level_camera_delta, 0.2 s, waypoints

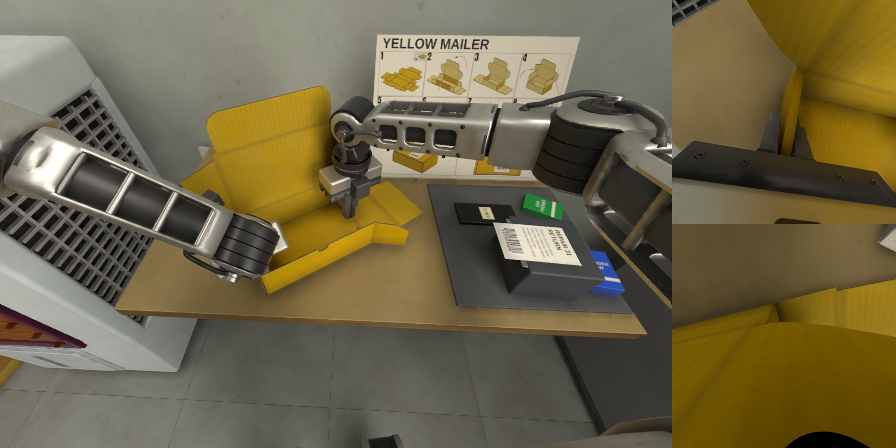R 27 433 403, -1 100 1, 87 0 50, 2. L -163 426 293, -29 81 52, 86 -2 51, 13. Base. Head -6 50. Camera 449, 0 76 65, 100 0 0

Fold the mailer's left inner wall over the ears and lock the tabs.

R503518497499500500498 L491525499504499508521 E500500
